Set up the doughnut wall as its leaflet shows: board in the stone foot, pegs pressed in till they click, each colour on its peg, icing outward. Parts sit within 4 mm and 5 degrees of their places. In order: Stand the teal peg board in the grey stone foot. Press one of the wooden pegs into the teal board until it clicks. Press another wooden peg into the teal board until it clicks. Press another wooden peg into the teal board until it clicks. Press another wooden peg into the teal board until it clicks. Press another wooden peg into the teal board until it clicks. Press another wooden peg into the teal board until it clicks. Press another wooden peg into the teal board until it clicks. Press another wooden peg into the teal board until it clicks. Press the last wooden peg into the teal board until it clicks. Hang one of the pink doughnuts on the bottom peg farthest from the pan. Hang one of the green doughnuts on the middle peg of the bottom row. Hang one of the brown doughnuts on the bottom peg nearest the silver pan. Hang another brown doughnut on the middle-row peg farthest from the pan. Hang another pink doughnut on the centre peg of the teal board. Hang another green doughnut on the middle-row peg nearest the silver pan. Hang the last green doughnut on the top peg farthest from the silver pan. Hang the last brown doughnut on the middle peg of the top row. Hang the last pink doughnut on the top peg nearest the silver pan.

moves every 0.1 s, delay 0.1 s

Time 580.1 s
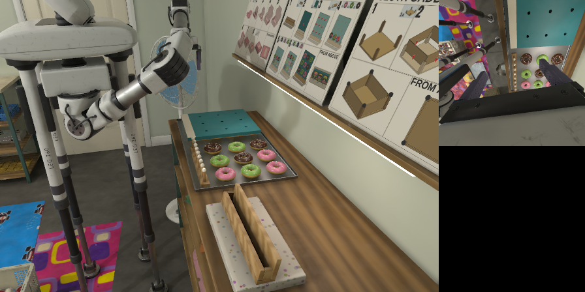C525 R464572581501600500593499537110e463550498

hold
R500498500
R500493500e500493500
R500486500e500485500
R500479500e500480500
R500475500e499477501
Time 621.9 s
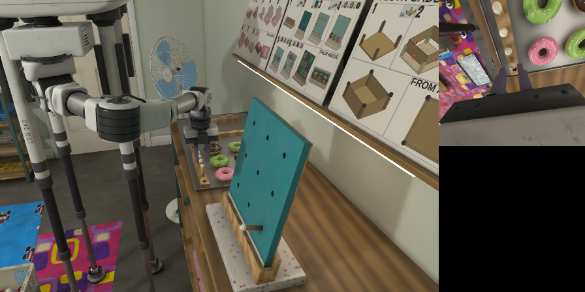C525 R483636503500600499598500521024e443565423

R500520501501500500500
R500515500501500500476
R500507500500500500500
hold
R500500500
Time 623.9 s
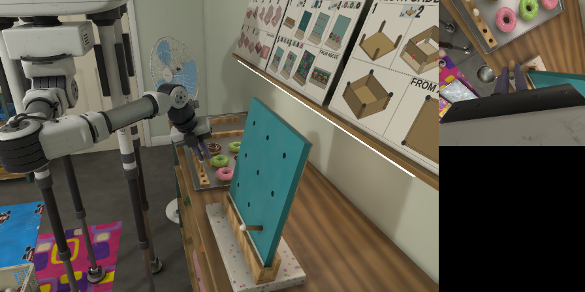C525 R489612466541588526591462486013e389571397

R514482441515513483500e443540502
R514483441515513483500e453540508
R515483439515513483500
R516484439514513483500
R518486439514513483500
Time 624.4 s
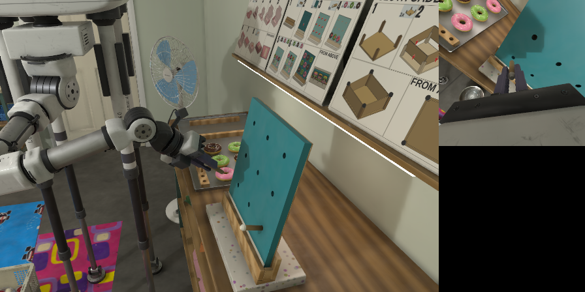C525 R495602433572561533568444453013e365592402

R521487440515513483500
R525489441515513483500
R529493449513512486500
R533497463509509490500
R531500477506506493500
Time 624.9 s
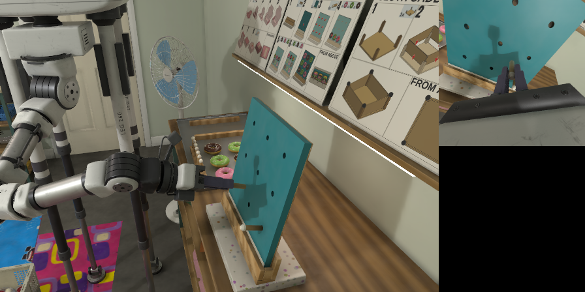C525 R505596404591531527540443428013e367606408

R522501491
R512501499
R505500501
R502500502500500500500
hold
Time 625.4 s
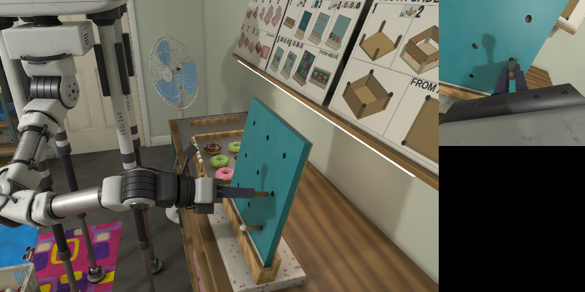C525 R515596398595523523532444424013e376608408

R500500501
hold
R502500501
R503500502
R504500502
R504500502
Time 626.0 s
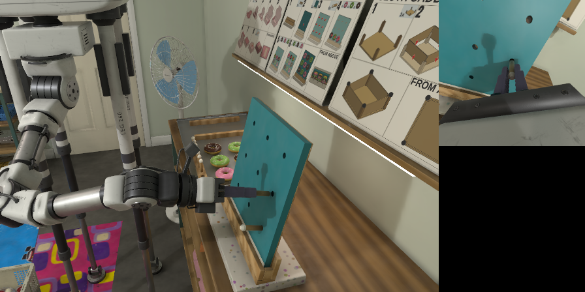C525 R516596398595523523532444423013e376607408

R504501502
R505502502
R505502502
R505501501
R505501502
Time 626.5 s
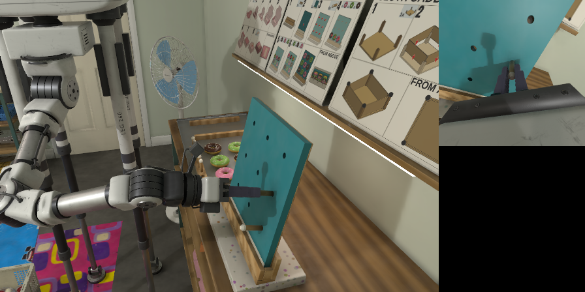C525 R519597399595523523532444423013e379607408

R505501502
R506501502
R506501502
R506501502
R507502502
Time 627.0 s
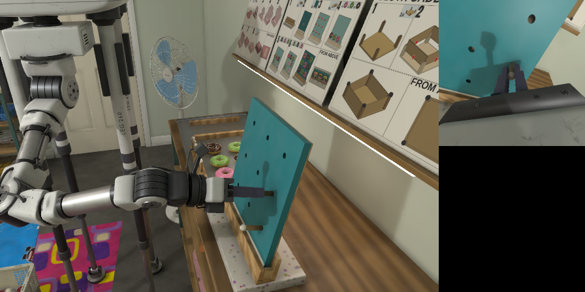C525 R521597400594523523532444423013e380607407

hold
hold
hold
R500500500
hold
hold
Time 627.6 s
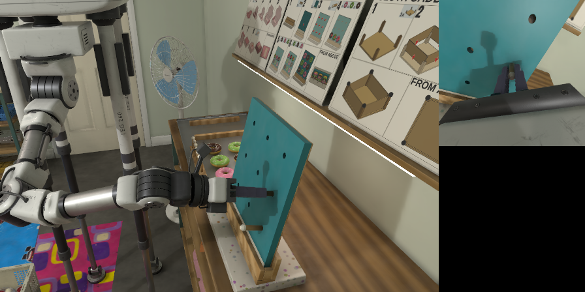C525 R522598400594523523532444424013e381607407

hold
R501500500500500500514
R501500500500500500511
hold
hold
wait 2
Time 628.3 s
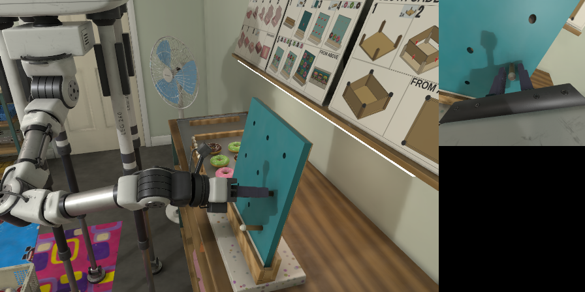C525 R522598400594523523532444424024e381607407

R499500500
R495499499
R490498499
R481497499
R474496504499499501500
R471499517496497504500
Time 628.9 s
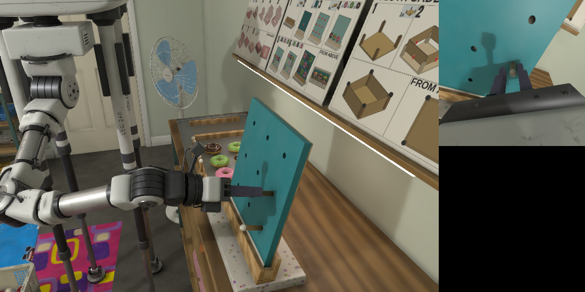C525 R517597400595523523532444424024e377607408

R472505533493494507500
R475511547490491511500
R479514556487489515500
R481516560486487516500
R482518560486487516500
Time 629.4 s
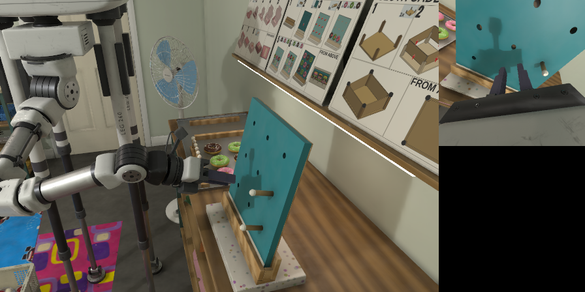C525 R504600419586542529550441437024e366600405

R483518560486487517500
R483518559485487517500
R484518559485487517500e540466491
R484518558485487517500e548468495
R483518558486488517500
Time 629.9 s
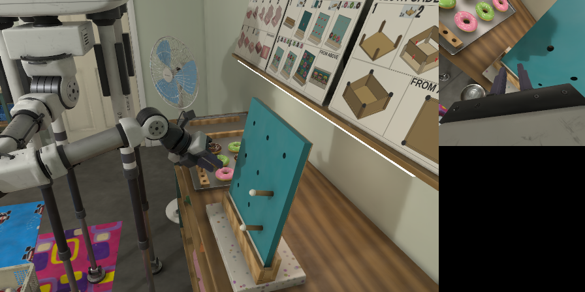C525 R495610452560574531580449468024e378582398

R483518557486488516500
R484517557485487516500
R484518556485487517500
R485518555486488517500
R485519554486488516500
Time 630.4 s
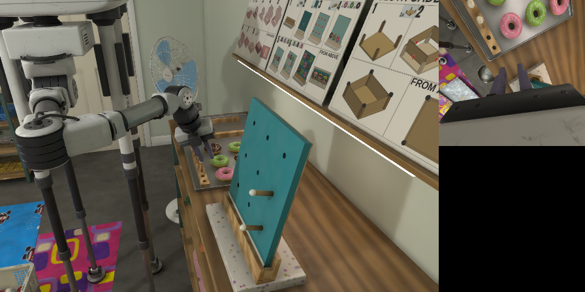C525 R488620483527595518596473499024e414565404

R486520551488489514500
R488520545490491511500
R491516532493494508500
R495511520496497504500
R498506510
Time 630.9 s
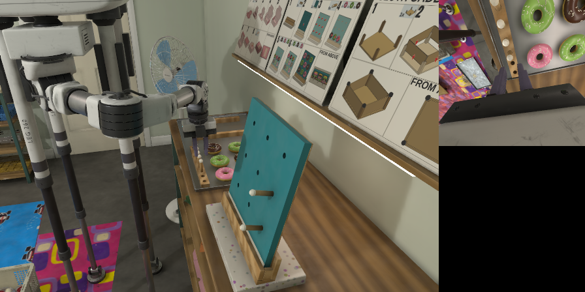C525 R482630509502600501598498519024e445561426

hold
hold
hold
R500506500501500501500
R500513499
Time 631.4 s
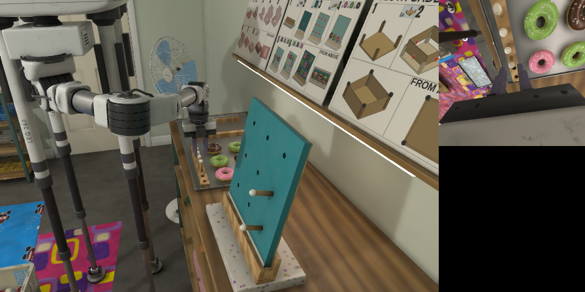C525 R481632511501600500598500520024e447562428

R500519499e499515499
R500522500e500517501
R499522501e500511500
R500517501500500500476e500508500
R500509500e500504500
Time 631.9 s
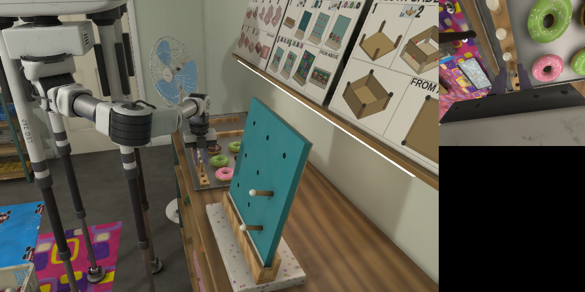C525 R481642511500600500598500520024e447568429

hold
hold
hold
hold
R500499500
R500494500
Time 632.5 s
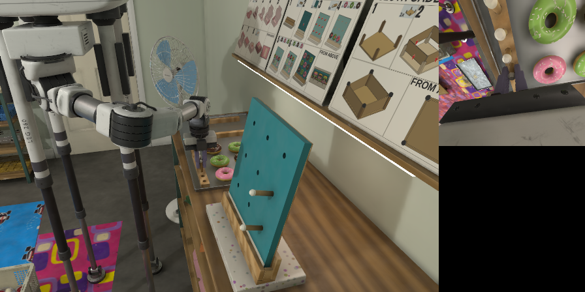C525 R481644511500600500598500520013e447569429

R500487499
R501476497501500499500
R503467493502501498500
R506460483504503496500
R509458472507506493500
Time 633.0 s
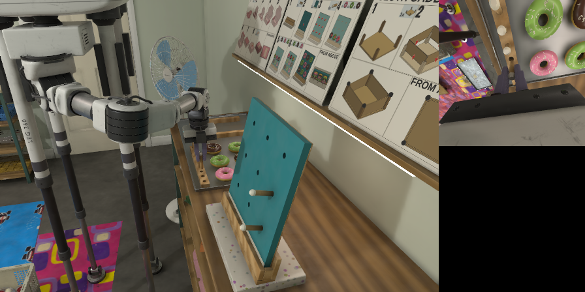C525 R482632509502600502598497519013e443562424

R513460462511509489500
R516464455513511486500
R517468451513512485500e438512459
R517470449513512485500e436517466
R518471447514512485500
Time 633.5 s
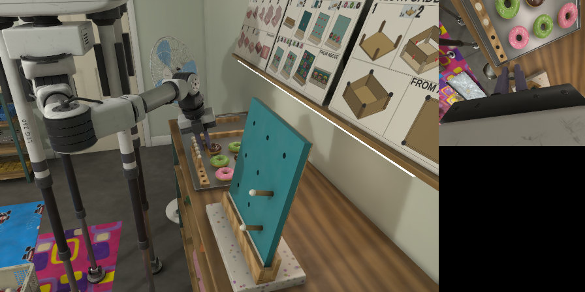C525 R488613488524595518597475501013e419562406

R519472446514512485500
R519473446513512485500
R519474446513512484500
R519474445513512484500
R519475444514512485500
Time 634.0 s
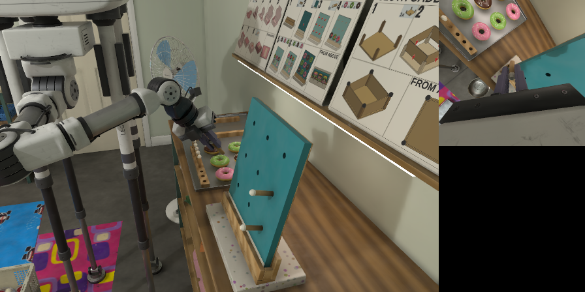C525 R497598459556577531583452471013e388574397

R519475443514511485500e476533506
R519475443513511484500
R520476443513512484500
R521477443514512485500
R522478442513512486500
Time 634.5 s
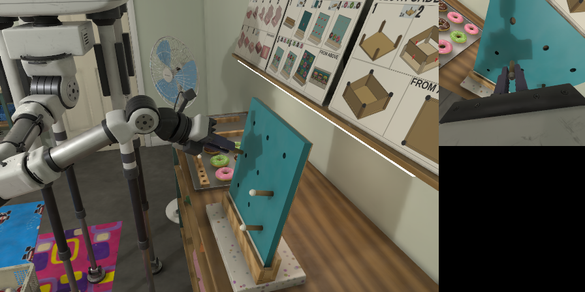C525 R506584428581549532557442443013e375590400

R523479444512511487500
R524484454509509489500
R524490467506506493500
R518495482503503496500
R511498494
